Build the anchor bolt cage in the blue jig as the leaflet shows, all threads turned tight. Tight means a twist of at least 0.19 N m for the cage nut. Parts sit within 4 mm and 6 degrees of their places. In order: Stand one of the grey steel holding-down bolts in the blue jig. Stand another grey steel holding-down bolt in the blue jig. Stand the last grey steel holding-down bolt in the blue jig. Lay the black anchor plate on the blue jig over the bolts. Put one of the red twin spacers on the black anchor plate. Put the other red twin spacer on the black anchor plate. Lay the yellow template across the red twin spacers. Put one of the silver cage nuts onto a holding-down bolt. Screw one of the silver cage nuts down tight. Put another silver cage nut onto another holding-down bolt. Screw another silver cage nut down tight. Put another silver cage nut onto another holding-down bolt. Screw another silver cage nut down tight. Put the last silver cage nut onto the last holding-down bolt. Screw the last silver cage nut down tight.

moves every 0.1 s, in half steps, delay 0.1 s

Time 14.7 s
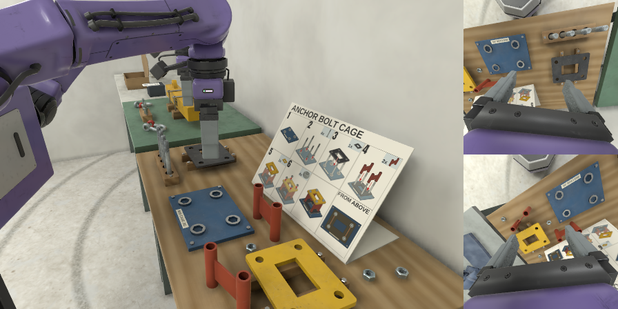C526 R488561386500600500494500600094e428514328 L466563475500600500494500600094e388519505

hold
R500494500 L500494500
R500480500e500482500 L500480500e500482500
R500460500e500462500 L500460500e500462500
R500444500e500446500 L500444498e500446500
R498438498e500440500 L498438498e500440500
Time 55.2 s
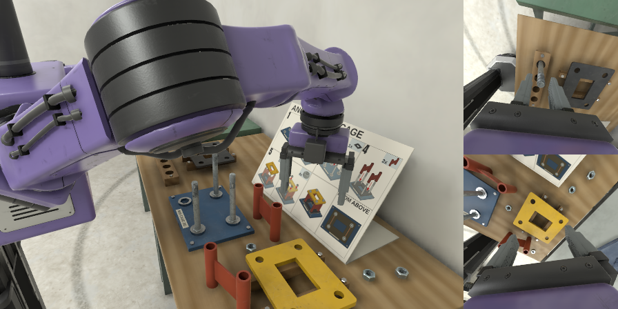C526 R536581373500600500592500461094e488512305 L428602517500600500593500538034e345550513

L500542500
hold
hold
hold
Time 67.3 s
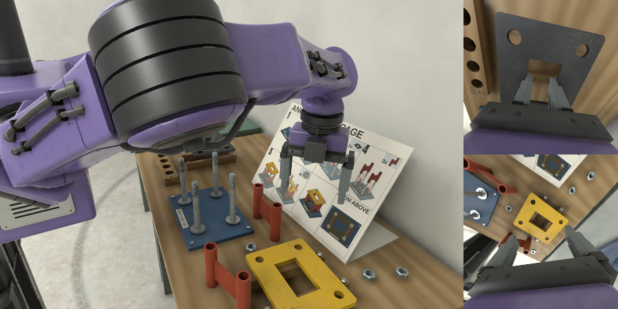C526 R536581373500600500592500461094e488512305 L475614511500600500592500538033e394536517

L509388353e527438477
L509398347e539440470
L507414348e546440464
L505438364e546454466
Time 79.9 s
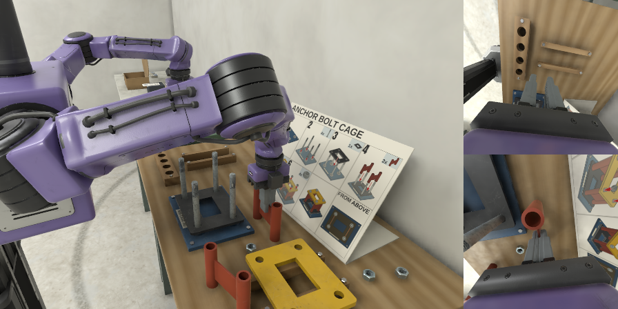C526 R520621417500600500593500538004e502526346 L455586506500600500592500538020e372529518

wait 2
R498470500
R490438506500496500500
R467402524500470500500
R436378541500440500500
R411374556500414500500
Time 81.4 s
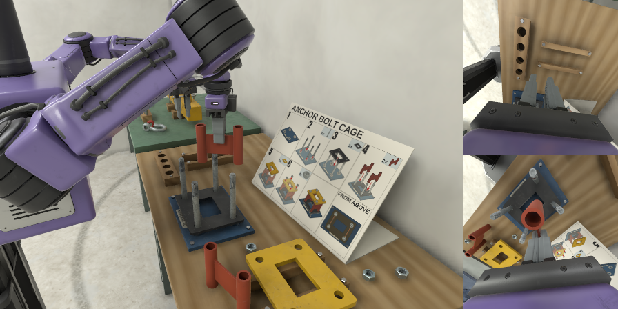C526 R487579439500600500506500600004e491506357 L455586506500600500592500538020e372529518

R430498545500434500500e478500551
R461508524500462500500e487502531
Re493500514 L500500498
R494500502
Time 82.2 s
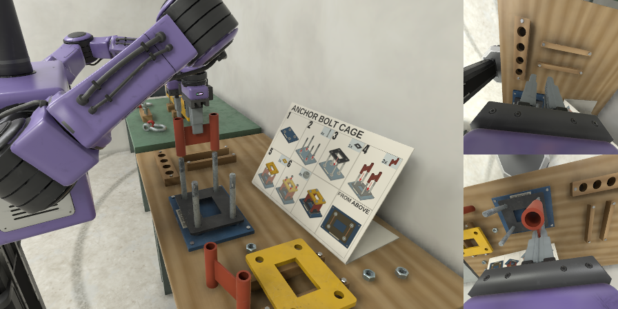C526 R474578448500600500462500593004e487506366 L455586506500600500592500538020e372529518

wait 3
R498498498
R498502498
R498506496
R498510496
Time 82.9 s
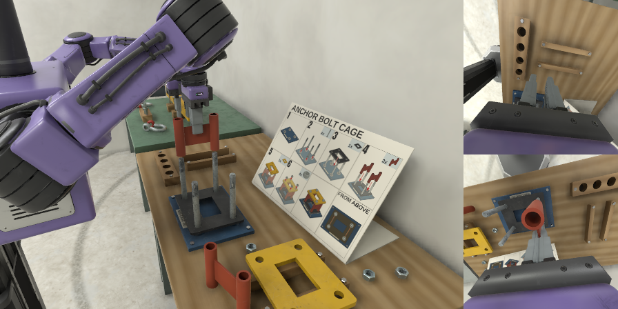C526 R474578448500600500462500593004e487506366 L455586506500600500592500538020e372529518

R498510496
R498510498
R500510498
R500510498
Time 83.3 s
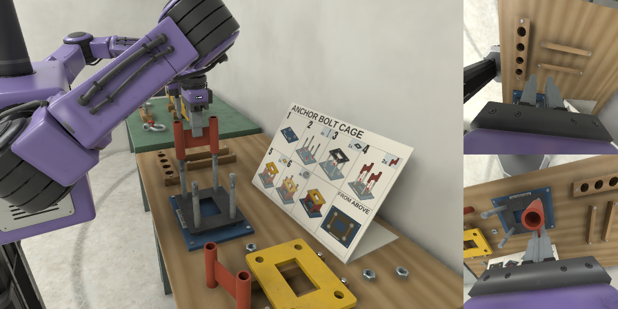C526 R473580447500600500463500593004e487507366 L455586506500600500592500538020e372529518

R500512498
R500510498
R498508500
R498504500
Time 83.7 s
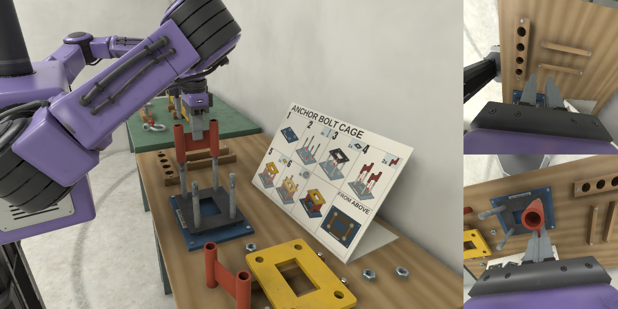C526 R474583447500600500462500593004e488508367 L455586506500600500592500538020e372529518

hold
hold
hold
R500518498
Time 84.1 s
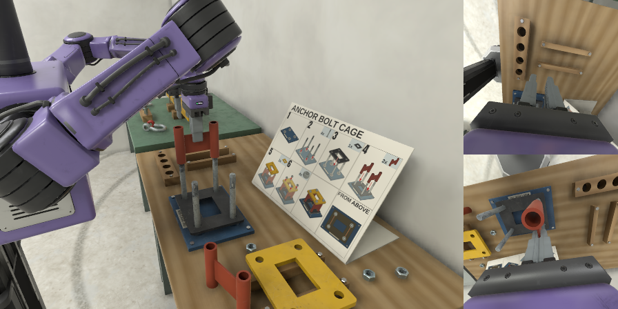C526 R473584447500600500462500593004e488508367 L455586506500600500592500538020e372529518

R500542498
R498566498
R498578500
R500582500
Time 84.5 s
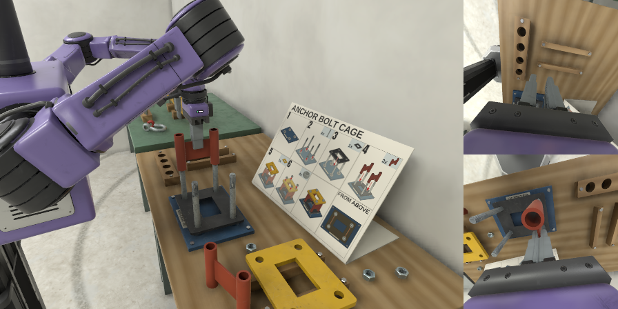C526 R473592447500600500462500593004e490512369 L455586506500600500592500538020e372529518

R498584500
R498582498
R498578498
R498562498e505528516
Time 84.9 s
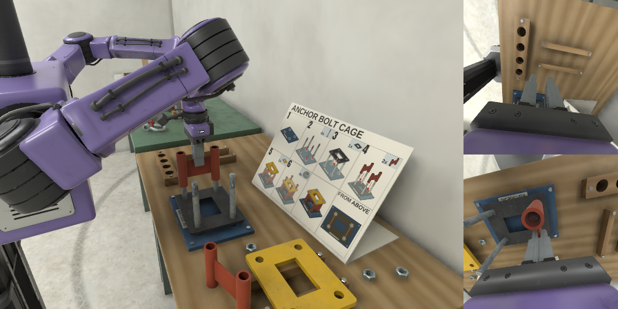C526 R473606447500600500462500593004e491519372 L455586506500600500592500538020e372529518

R500544498e503520512
R500528498e500512508
R500520498e500510506
Re500506504
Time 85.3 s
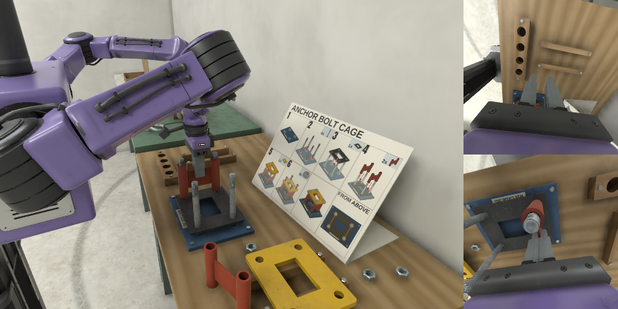C526 R473613447500600500462500593004e492522373 L455586506500600500592500538020e372529518

R498504500
hold
hold
R500500500500500500522
hold
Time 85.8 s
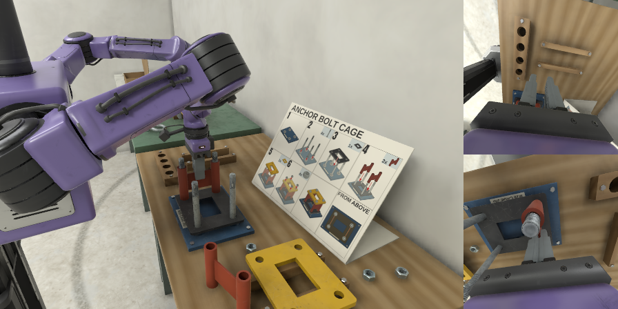C526 R473614447500600500462500593004e492522374 L455586506500600500592500538020e372529518

hold
R500502498
hold
hold
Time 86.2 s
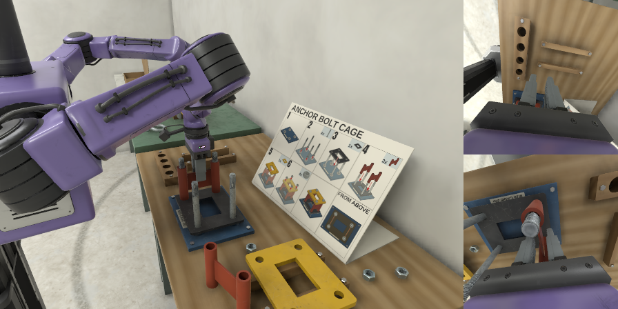C526 R473614447500600500462500593026e492523374 L455586506500600500592500538020e372529518

hold
R500468500
R500436496
R505406480500508500500
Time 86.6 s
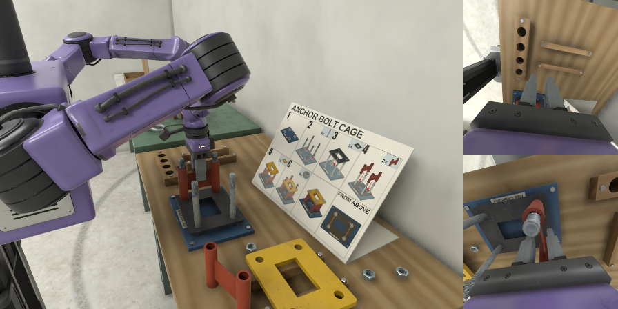C526 R473610447500600500462500593026e492521373 L455586506500600500592500538020e372529518

R512398451500518500500
R522410411500534500500
R530428376500550500500e514442369
R535448354500560502500e513452351
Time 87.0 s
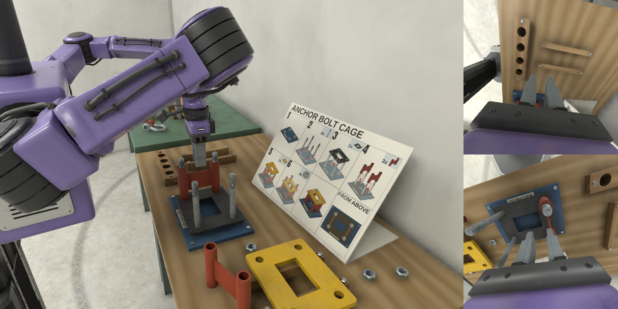C526 R476596437500600500476500597026e493512359 L455586506500600500592500538020e372529518

R533462352500562502500
R528476375498552502500
R521490397498544500500
R523502401498542500500
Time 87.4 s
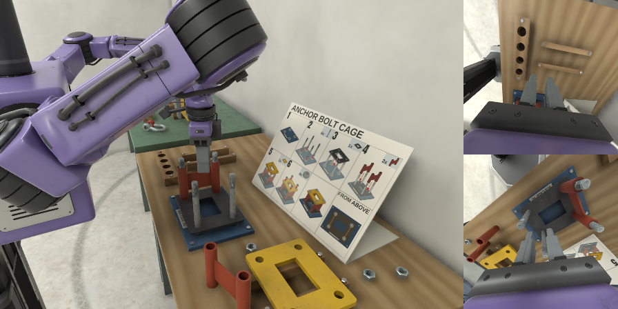C526 R481591416500600501505499600026e494507338 L455586505500600500592500538020e372529518

R527514387498548500500
R534526364498556500500
R537536346498562500500
R538542336498566500500
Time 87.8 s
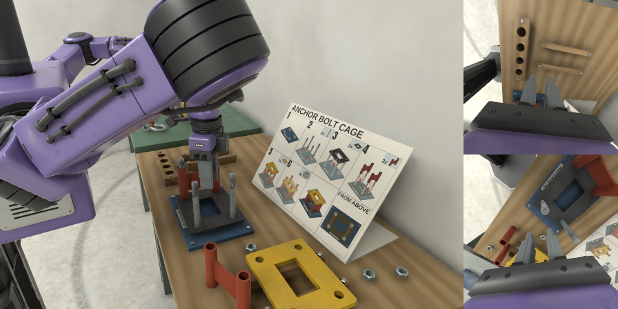C526 R486593400500600501529499596026e493508324 L455586506500600499592500538020e372529518

R538544334498568500500
R536544338498566500500
R533542350498562500500
R522536379498550502500e426634375
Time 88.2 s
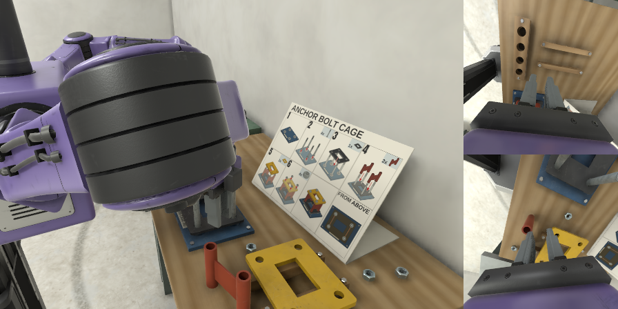C526 R492599374500600501561499580026e486518297 L455586506500600500592500538020e372529518

R514526413498536502500e440632411
R508516450498522500500
hold
R502504490
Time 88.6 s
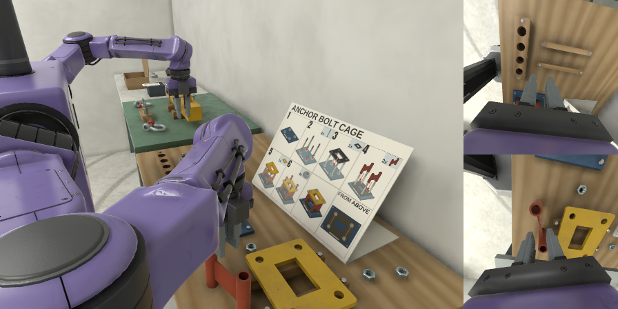C526 R495603361500600501575499566026e475540279 L455586506500600500592500538020e372529518

R500502496498502500500
hold
hold
hold
